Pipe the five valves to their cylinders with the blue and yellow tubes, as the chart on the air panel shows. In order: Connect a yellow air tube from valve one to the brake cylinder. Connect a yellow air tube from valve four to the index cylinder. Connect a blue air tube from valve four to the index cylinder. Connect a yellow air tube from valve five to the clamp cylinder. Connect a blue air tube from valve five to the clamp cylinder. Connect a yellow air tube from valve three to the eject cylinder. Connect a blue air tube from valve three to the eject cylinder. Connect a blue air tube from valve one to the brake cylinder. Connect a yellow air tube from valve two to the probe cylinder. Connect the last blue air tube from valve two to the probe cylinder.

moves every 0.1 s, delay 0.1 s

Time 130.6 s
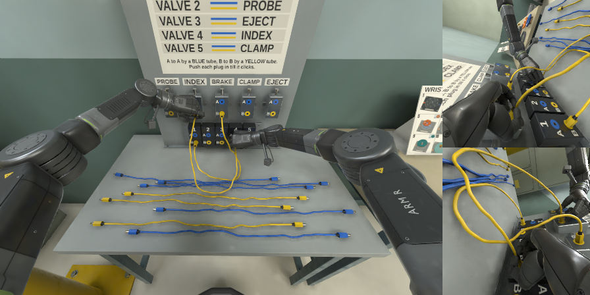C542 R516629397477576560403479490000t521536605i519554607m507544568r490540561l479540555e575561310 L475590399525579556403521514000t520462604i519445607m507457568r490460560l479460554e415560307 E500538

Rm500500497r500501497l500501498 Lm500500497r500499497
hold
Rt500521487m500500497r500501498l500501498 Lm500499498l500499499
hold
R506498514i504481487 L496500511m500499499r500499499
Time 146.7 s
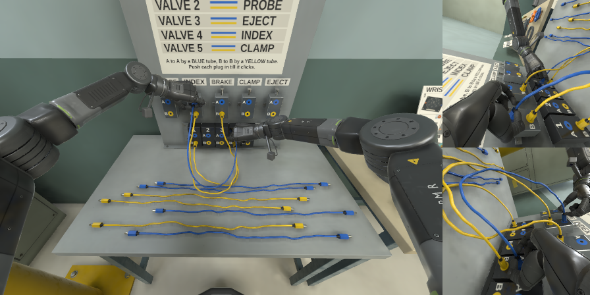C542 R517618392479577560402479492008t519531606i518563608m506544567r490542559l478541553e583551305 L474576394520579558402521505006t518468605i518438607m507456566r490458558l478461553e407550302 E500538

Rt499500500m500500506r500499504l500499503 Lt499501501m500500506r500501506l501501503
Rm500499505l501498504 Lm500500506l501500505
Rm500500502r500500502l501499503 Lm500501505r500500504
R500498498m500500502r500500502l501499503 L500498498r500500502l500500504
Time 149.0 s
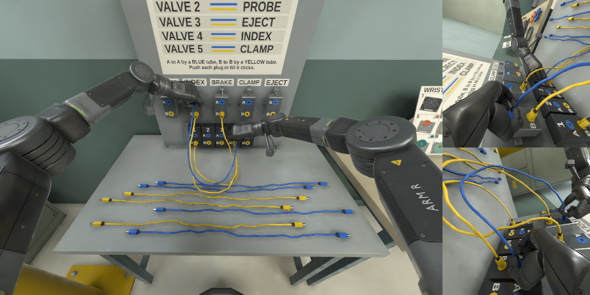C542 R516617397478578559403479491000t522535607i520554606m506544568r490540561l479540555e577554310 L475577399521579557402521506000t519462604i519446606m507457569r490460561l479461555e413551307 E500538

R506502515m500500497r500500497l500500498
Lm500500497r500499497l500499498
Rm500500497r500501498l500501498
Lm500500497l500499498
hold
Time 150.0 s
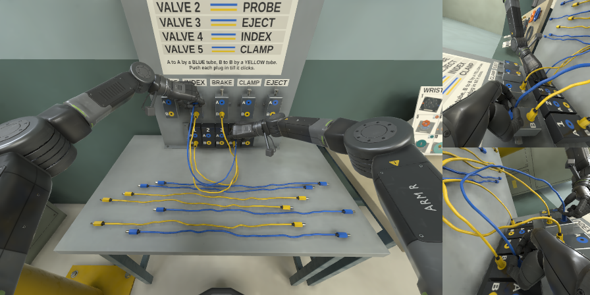C542 R517617396479578559403479492000t522536605i519557605m506544568r491539561l479540555e579553308 L474577398520579557402521506000t519463603i519443605m506456570r491460561l479460556e411551305 E500538

R505489491t495490502i497512503m500500505r500500502l500500502 L496491493i497488504m500500502r500500502l500500502
R504482484t499496501r500500502 L496484487t499503500m500500501r500500502
R506476474t500499500i499500500l500500502 L496480478t500500499i500501500m500501502r500500502e482486489
R505475462i500497500r499500502 L495482468r500500502
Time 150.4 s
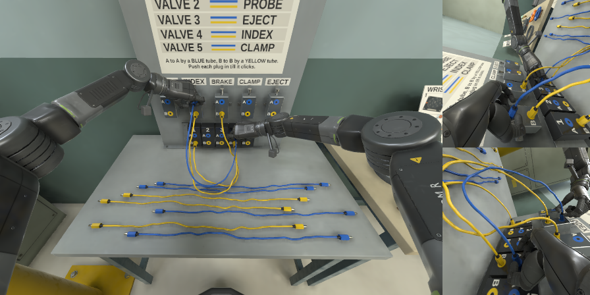C542 R519612389479577560402479492016t517526607i517570608m506544574r491540565l478539558e587546302 L472573392520579558402521505015t517473607i517430608m506456573r490460565l479461559e405548300 E500538

R503476453t500501500r499501501l500500502 L495490460500499500500
R501479447i500498500 L495497457500495501500
R500480445 L496501458500489502500
R502482447499502500500 L495504460500485503500e475472471
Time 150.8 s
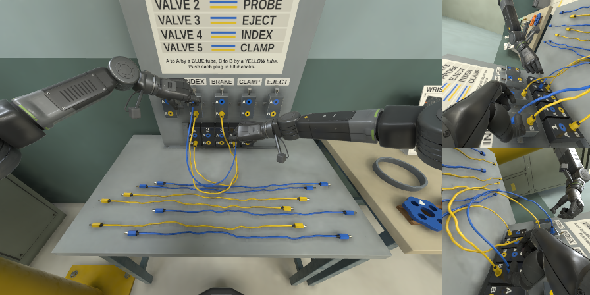C542 R519605373479577560402479493014t517527607i517567608m506544574r490540566l478539560e599535294 L470571380516579559402520501013t517473607i517433608m506457574r490460566l479461559e392543291 E500538

R504485451499507499500 L493507460499483504500
R508489458499512498500 L488510462499482503500
R513494465499517497500 L483514466499482503500
R518499473499519496500 L478518473500482503500
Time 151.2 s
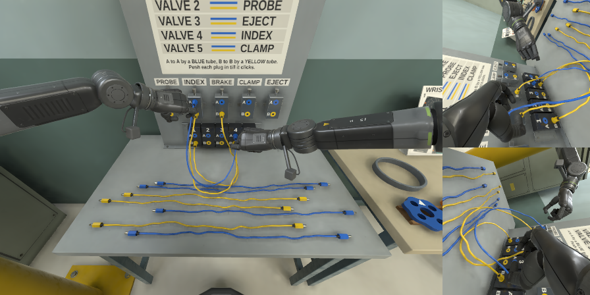C542 R522600356487578562402481504013t517527607i517567608m506544574r490540566l478539560e606526285 L466574365499580560404515478013t517473607i517433608m506457574r490460566l479461559e384532280 E500538

R522503478499520496500 L474521479499482503500
R525507483500520496500e512502489 L472523483499482503500
R527509486500521496500e517515491 L471523486500482503500e489510490
R529511488499521496500e518523494 L472523487500482504500e491511492
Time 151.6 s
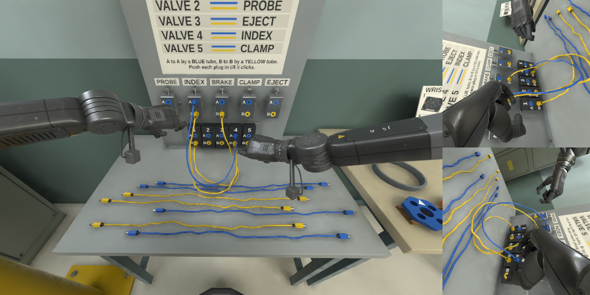C542 R531601348508578562406486530013t517527607i517567608m506544574r490540566l478539560e611526281 L455583357482580557411511456013t517473607i517433608m506457574r490460566l479461559e379534274 E500538

R529510490499521496500e516524495 L471522488500482504500e492510494
R529512491500520496500e515528497 L471524487500481504500
R529512491500520496500e514529497 L470525488500482504500
R529511492500520496500e511529498 L471524488500482504500
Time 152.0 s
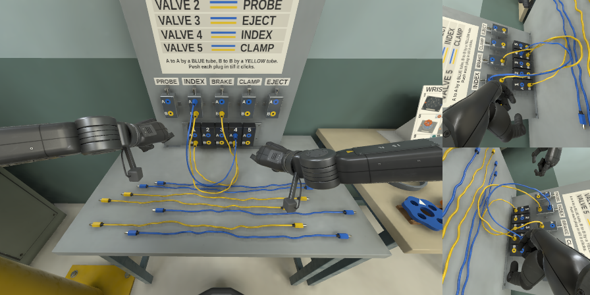C542 R543606344528578556417490555013t517527607i517567608m506544574r490540566l478539560e617536279 L443592353465578551424507436013t517473607i517433608m506457574r490460566l479461559e376539272 E500538

R529512492499521497500e507527500 L470524488500482504500
R529512491500521496500 L471524487500482504500
R529512491500521496500 L471524487500482504500
R528511491500521496500 L471525487500482504500
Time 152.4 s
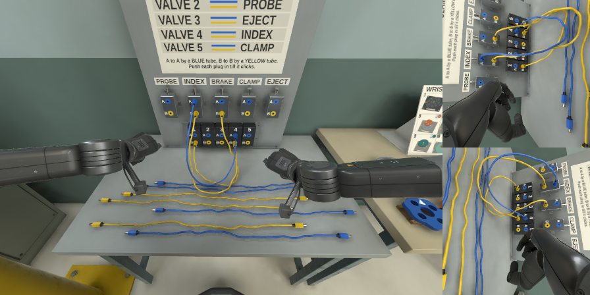C542 R555611340546577545435494576013t517527607i517567608m506544574r490540566l478539560e619544279 L431602348450576541441504419013t517473607i517433608m506457574r490460566l479461559e374544271 E500538

R528512492499521496500 L470525488500482504500
R528512492499521496500 L471524488500482504500
R529512492500520496500 L471525488500482504500
R528514492500520496500e496505507 L473526489500482503500
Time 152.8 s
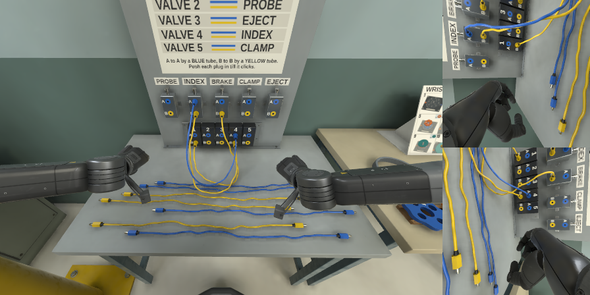C542 R568616336561574528461498592013t517527607i517567608m506544574r490540566l478539560e618547281 L417613342437573525465502406013t517473607i517433608m506457574r490460566l479461559e374549272 E500538

R527515492500520496500 L474527490500482503500
R524518493499521496500 L479527491500484503500e505518509
R520522493499521497500 L484528493499485504500
R514524495500518497500 L491527495499488503500
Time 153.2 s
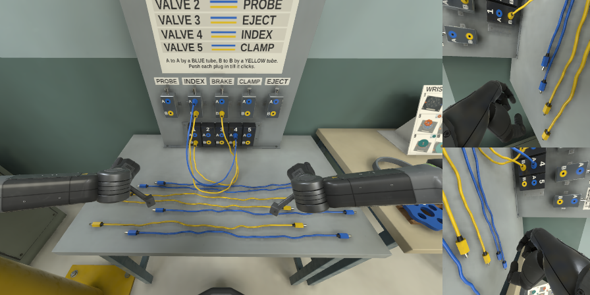C542 R578623333570571509488500599013t517527607i517567608m506544574r490540566l478539560e615551285 L408624338430571510487500401013t517473607i517433608m506457574r490460566l479461559e376555275 E500538

R508525497500513497500 L496524498500492502500
R503519499500508498500 L499516499500496501500
hold
L500501498
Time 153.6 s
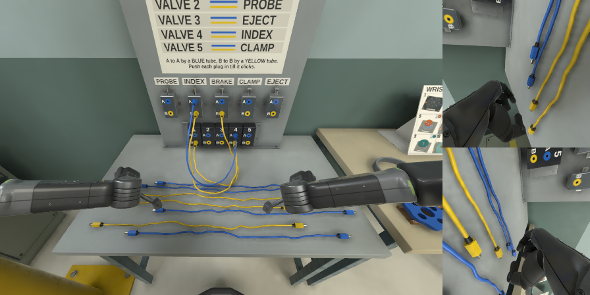C542 R580631332572569500501500600013t517527607i517567608m506544574r490540566l478539560e611557289 L407631337428569504494500400013t517473607i517433608m506457574r490460566l479461559e379559279 E500538

hold
hold
hold
hold
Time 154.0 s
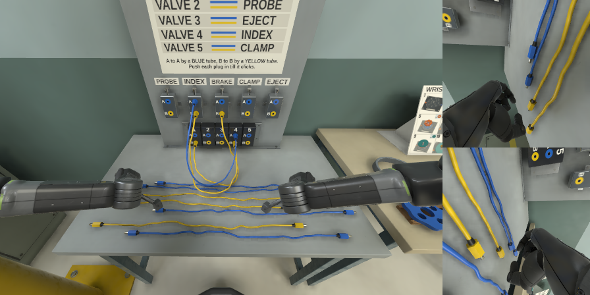C542 R580631332572569499501500600013t517527607i517567608m506544574r490540566l478539560e611557289 L407631337428569504494499400013t517473607i517433608m506457574r490460566l479461559e379559279 E500538

R501500500 L501499500
L501499501
hold
L500499500
hold
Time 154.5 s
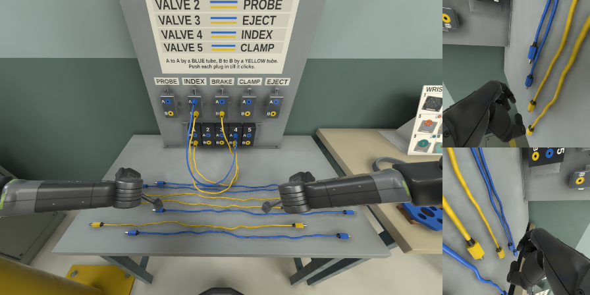C542 R580631332572569500501500600013t517527607i517567608m506544574r490540566l478539560e611557289 L407631338428569504494499400013t517473607i517433608m506457574r490460566l479461559e379559279 E500538

hold
R500501499 L500505500
R500503499 L501511501501499500500
R499505499500501500500 L501515501
R499505500 L501514500500498500500
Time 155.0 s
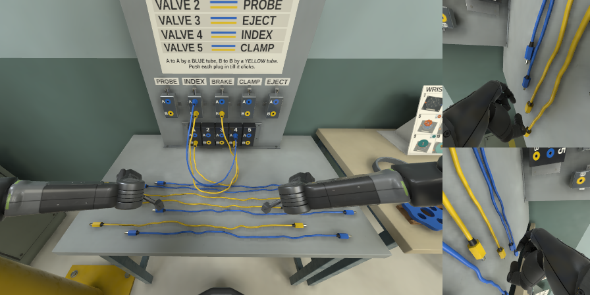C542 R580633332572569499501500600013t517527607i517567608m506544574r490540566l478539560e611557289 L407636339428569504495500400013t517473607i517433608m506457574r490460566l479461559e380561280 E500538

R500505500500501500500 L500513499
R500506499500501500500 L500511499e504502505
R500509499500502500500 L500506500501501500500
R500513499500502500500e494506505 L500503501501503500500
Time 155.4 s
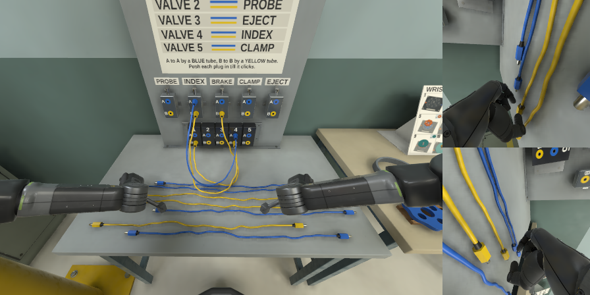C542 R580635332572569498503500600013t517527607i517567608m506544574r490540566l478539560e609559290 L407640339428569503496500400013t517473607i517433608m506457574r490460566l479461559e382562282 E500538

R500515499e494507505 L501503501
R500515499e495507504 L500504500
R500512499 L500505499
R500509499 L500504499
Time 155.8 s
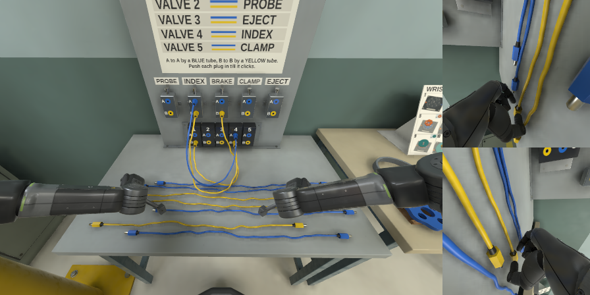C542 R580641332572569497504500600013t517527607i517567608m506544574r490540566l478539560e607562292 L407641339428569505494500400013t517473607i517433608m506457574r490460566l479461559e382563282 E500538

L500503499
L500501499
Rt501500500 Lt501500499i501502499
Lt501497499i501505498m500500498r500499498l500500499
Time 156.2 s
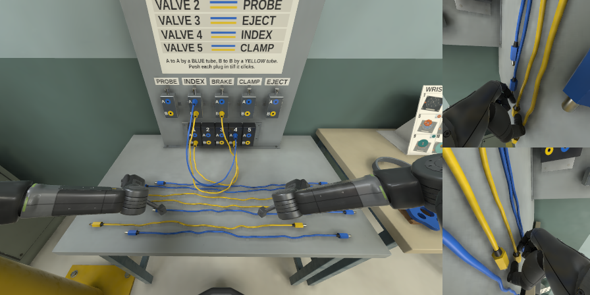C542 R580642332572569497504500600013t517527606i517567608m506544574r490540566l478539560e607563292 L407642339428569505494500400013t516473606i518434607m506457574r490460566l479461559e382563283 E500538

Lt501495498i501507497m500500497r500500497l501500497
Rt501504500i501495500 Lt501496501i500504501m500500501r500500501l500500501
Li500503502m500500502
Rt501504500i501495500 Lt501498501i500503502
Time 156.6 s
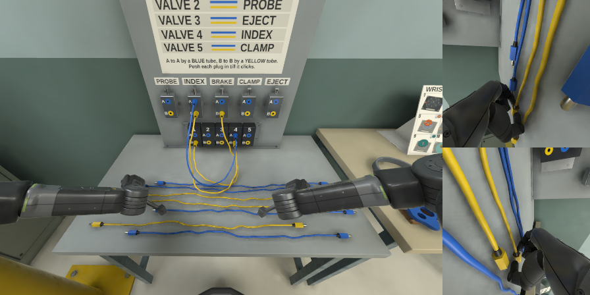C542 R580642332572569497504500600009t517530606i518564608m506544574r490540566l478539560e607563292 L407642339428570505494500400007t516470606i518439607m506457574r491460566l479461559e382563283 E500538

Ri501495500 Li500504501
Ri500495500 Lt502496498i501504499r500500499l500500499
Rt500502500i500495500 Lt502487494i502512494m500500497r500500497l500500498
Rt501502499i501497499l501500499 Lt503479488i504519488l501500497
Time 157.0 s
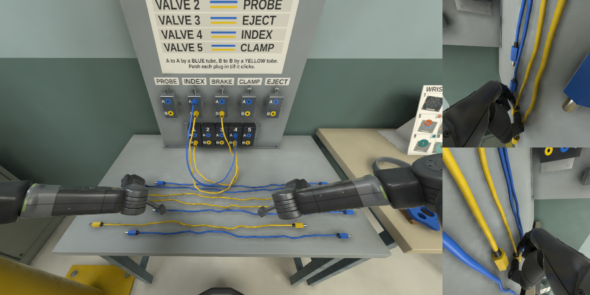C542 R580642332572569497504499600006t517532606i518561608m506544574r490540566l478539560e607563292 L407642339428570505494501400004t517468606i518441607m506457573r491460565l478461559e382563282 E500538

R501502498t501510495i502489494m500500498r500500498l501500498 Lt504477487i505520487m500500497r500500497
Rt503518489i504482488m500500497r500500497l501500497 Li505520487m500500497r500500497l501499497
Rt503520489i504481488m500500497 Lm500500497
Rt503520489i505480488m500500497r500500497l501500497 Lm500500497r499500497l500500498
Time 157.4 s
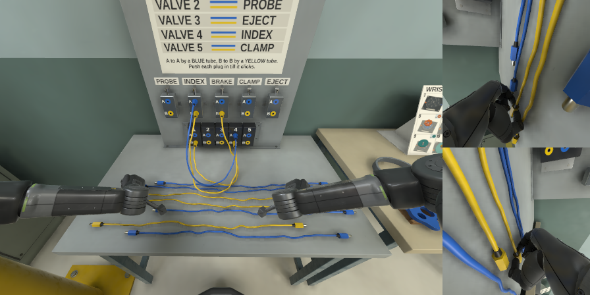C542 R580642332572569497504500600002t518535605i518559606m507544571r490540563l479540557e607563292 L407642339428570505494500400002t517466606i518442607m507457569r491460561l479460555e382563282 E500538

Rm500500497r500500497 Lt503478487i504520487m500500497r499500497l500500498
Ri504480488m500500497l500500498
Rm500500497r500501497l500500498 Li505521486m500500497r500499497l500499498
hold
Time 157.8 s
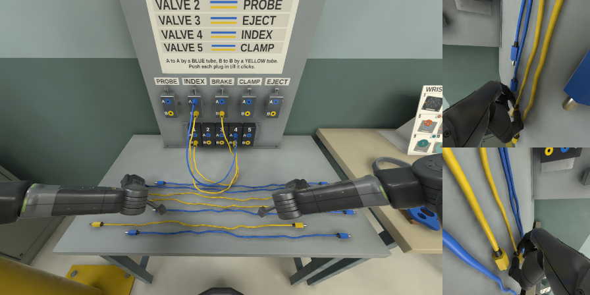C542 R580642332572569497504500600002t518535605i519560607m507544567r490541559l479540554e607563292 L407642339428570505494501400002t517466606i518442607m507457565r490459558l478459553e382563283 E500538

R501500499i504480487m500500497r500501497l500501498 L500500499
R501495499 L500493499m500499498r500499499l500499498
R501488499m500500497r500501498l500501498 L500484499
R500478499500498500500t501517490i504481488m500501498 L501472500500502500500t503479487i505520487r500499499
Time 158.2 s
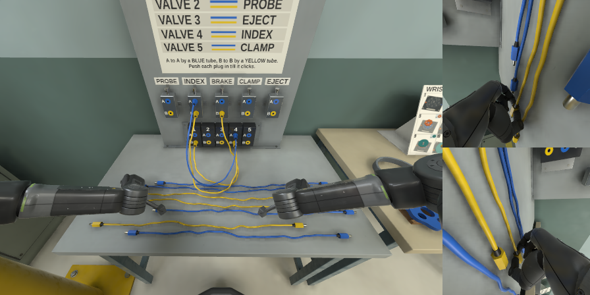C542 R580639332572569497504500600002t519535605i519559607m507544564r490541557l478541552e608562291 L407638339428570505494500400002t518466606i518442608m507456563r490458556l478458551e381562281 E500538

R500471500500496501500t500513492i503485491m500501498r500501498l500501498 L503463501500505499500t502484491i504516491m500499499r500499499
R499468503501491502500t499509495i502489494m500501498e514478488 L510456505500510498500t501488494i502512494m500499498r500499499l500499499e489477486
R497469508501486503500t499507496i502491495r500501499l500501499e517478484 L517452509500514498500t501490495i502511495m500499499r499499499l500500499e491476487
R496471513500483503500r499501500e520486479 L523450513500516497500i502511494e493477490
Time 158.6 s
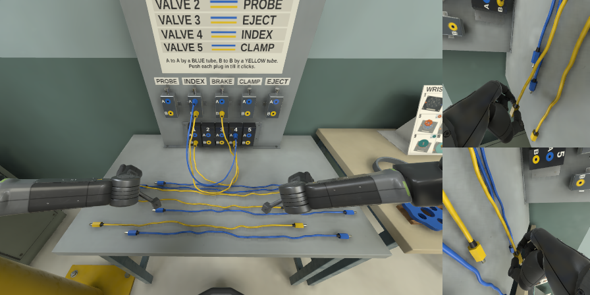C542 R579629334570571505493499600003t518534605i518559607m507545562r490542555l478542550e613554287 L411624341431571513482500402003t518466606i518442608m507455561r490457555l478457550e377555277 E500538

R495472517500482503500t500509495i502490494m500500501e521492478 L526450514500517497500m500500501l501501501e496479490
R495473519501482503500t500511494i502488493 L529451514500517496500e497480493
R493474519501482503500t501514493i503486492l501500501 L532453514500518496500e500481497
R492475519501482503500t501516491i504484490 L537458513500518496500e505483502
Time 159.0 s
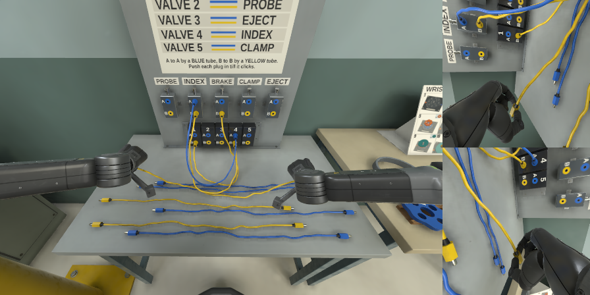C542 R577619342564573522469499595003t518534605i518559607m507545562r489543556l478542550e620550279 L422606348439574528460501408003t518466606i518442608m507455562r489457555l478458551e376547274 E500538

R489476519501483503500t501518490i504482488 L543465512500517497500t501487493i503513492e510483510
R486478519501483504500t501520489i504480487 L550473510501517497500i503513493e514485516
R482482518500482504500 L554481509500517496500t501489495i502511494e516489519
R479484518500482504500t501519488 L556486507500518496500e518491520
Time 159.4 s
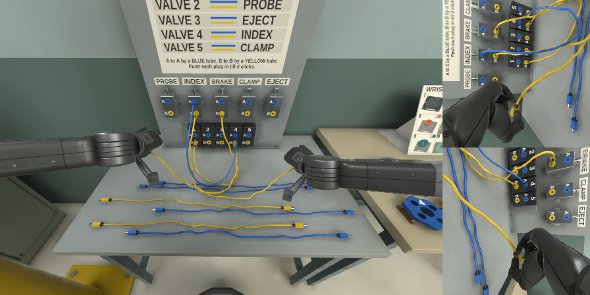C542 R571611350554576536448496585002t518535605i519559608m507545563r489543556l478542551e622547275 L441595352450576541440504420003t518466606i518442608m507455562r489457555l478458551e381541279 E500538

R475488516501482503500i504480486 L556491506500517496500t501488494i503512493e521493522
R472492514501482503500 L557492505501518496500t501489494i502511494e523493522
R470495512501482504500 L557492505501517496500
R470498510501483504500 L557491505500517496500
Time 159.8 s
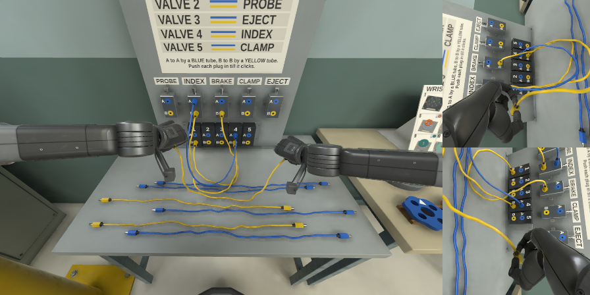C542 R558608357539578550427493568002t518535605i518559608m507545563r489543556l478542551e620545277 L466591356466578552422507438003t517466606i518442608m507455562r489457555l478458551e390538288 E500538

R469501509500483504500 L557493504500517496500
R470502510500482503500 L556492505500518496500t502488494i503512494e526496519
R470503511501482503500 L556493505500518496500t502485492i503514492e527495518
R472506513501482504500 L556491505501518496500t502483491i502516490e531495518
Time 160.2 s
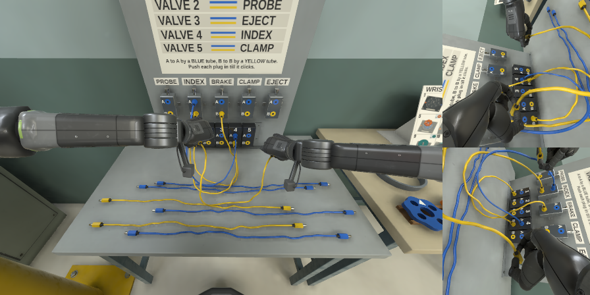C542 R548609361525579556415490552002t518535605i518559608m507545563r489543556l478542551e617545281 L486589358481580557411511456003t517466606i522442608m507455562r489457555l478458551e400537296 E500538

R473509515501482504500 L557491505501518496500t503481489i501517488
R478511518501483503500 L556491505501517496500t503479488i503519487
R481514520500483503500 L556492507500517496500t504477486i505521486
R485517523500482503500 L554495513500518497500t503477486
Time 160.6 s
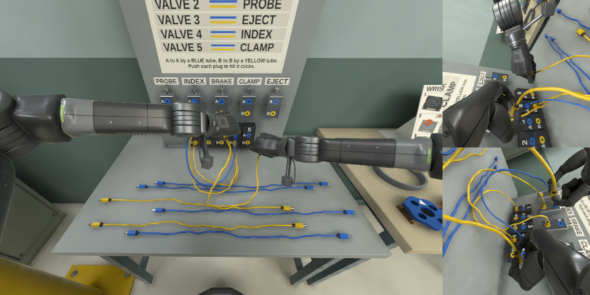C542 R538614368508579561406486531002t518535605i518559608m507545563r489543556l478542551e611544287 L509586360499580560404515478002t518466606i518442608m507455562r489457555l478458551e414536302 E500538

R489517523501483504500 L548497521500517497500i505521485
R492515521501484503500 L535501528500515497500
R494514518501486503500e475503518 L522502533501513496500
R494512518501487502500t501516491i504482488e478511516 L512504537501511496500e518543513
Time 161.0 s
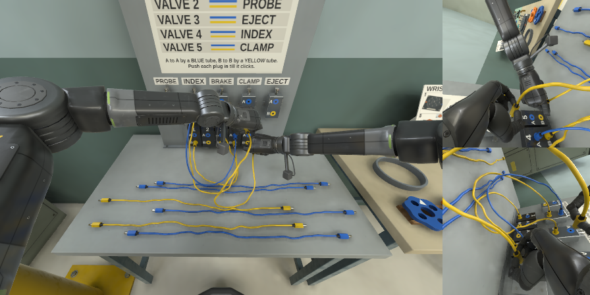C542 R534620377491578561402482510002t518535605i518559608m507545563r489543556l478542551e599541295 L525586370514580558402518498002t519466606i518442608m507455562r489457555l478458551e427537307 E500538

R495516520500489502500t500512494i503486491m500500499r500501499l500500499e480522516 L507505539501508497500e520550512
R495515523500490502500t500511494i503487491e478525515 L505507539
R496513522t500510495i503488492e481527513 L503505535501502500500
R498510520t500512494i503486491e483524510 L502503529
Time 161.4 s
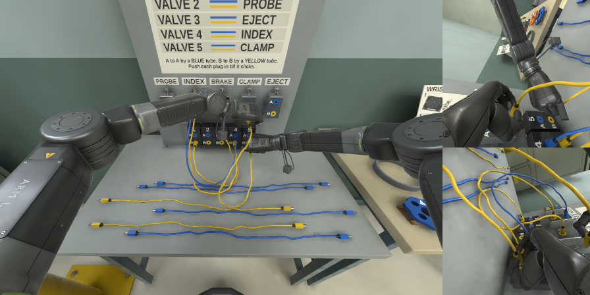C542 R532627386481578559402479497003t518534605i520559608m507545562r490544555l478542550e592550301 L529589385520580557402521505002t519466606i518442608m507455562r489457555l478458551e437553310 E500538

R499506517t501514493i501485490m500500501l500500501e486520508 L501500522
R499504512t502511494i498488492 L499499515
R498502506t502507497i500491495 L499499508t502478486
Lt502480488i504519487
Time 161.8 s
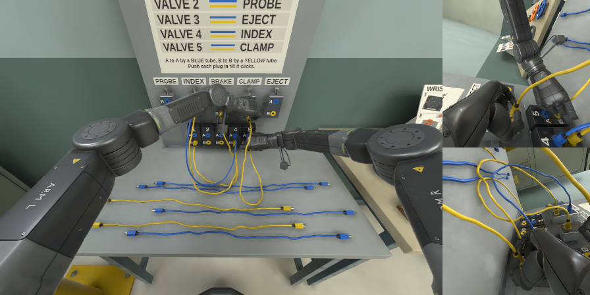C542 R532629391481578559402479497003t517534606i519559608m507545563r490544555l477542551e588556303 L529590392520579557402520506002t518466606i518442608m507455562r489457555l478458551e444556310 E500538

R499498499 Lt501485491i503515490m500500499r500499500l500499500
Ri502491494 L499498498t500489494i502511493r500499499l500499499
Li502511494
Lt501489495r501500500
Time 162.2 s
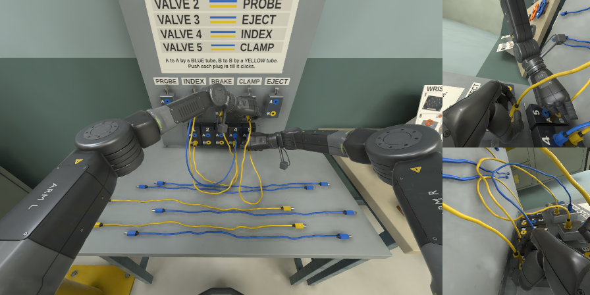C542 R532629391481578560402479497003t518534606i519559607m507545563r490544555l477542551e588556303 L529589392520579558402520506003t518466606i518442608m507455561r490456555l478457550e444556311 E500538

L498498498m500500501r500500501l501501501
R498498498 L497498497
hold
hold
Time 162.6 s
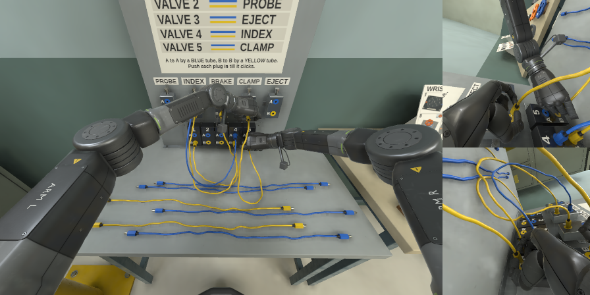C542 R532629391481578560402479497003t518534606i519559607m507545563r490544555l477542551e588556303 L529589392520579558402520506003t518466606i521442608m507455562r490457556l478458551e443556311 E500538

hold
R500499502502502500500 L500499504502496499500
R500500506503503500500 L501499508504492499500
R500500506e500510499 L500499508503493500500
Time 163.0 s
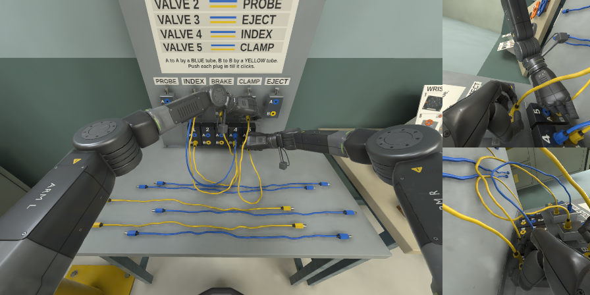C542 R532629392482577561402479499003t518534606i519559607m507545563r490544555l477542551e588557303 L529589394518578560402521501003t518466607i521442608m507455562r490457556l478458551e444556311 E500538

R500499505 L500498504
R500498503501501500500 L499498503501499500500
R499498503 L499498502
R499498503500500500500 L497499504
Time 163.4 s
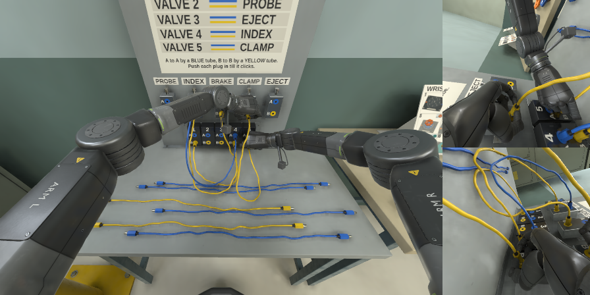C542 R532629394483576563402479499003t518534606i519559607m507545563r490544555l477542551e588559303 L529589396516577562402521499003t518466607i521442608m507455562r490457556l478458551e445555311 E500538

R500498505500498500500 L497499505500501500500
R501498506t500510495i501490494r500500501 L497500507500502500500t503486493i500513492
R500499507501498499500t501512494i502488493 L497500507501502500500t503484491i500515490
R501499506t501514493i503486492 L496501506t503482490i502517489
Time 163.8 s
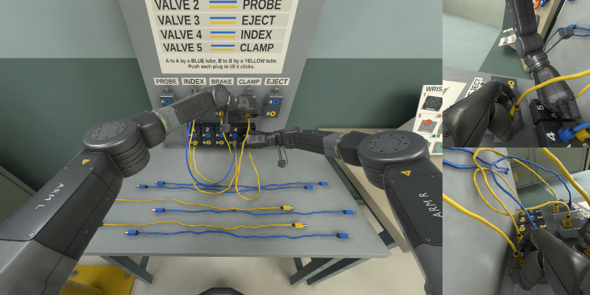C542 R532629397482576562402479497003t518534606i519559607m507545563r490544556l477542551e585560305 L529589398517577562402521501003t519466606i519442608m507455562r490457556l478458551e448557311 E500538

Rt501516491i502484490 Lt502480488i503518488
R500498503500501500500t501518490i502482489l501500500 Lt503478487i504520486
R501498503t502520488i505481487 Li505521485
Ri503481487
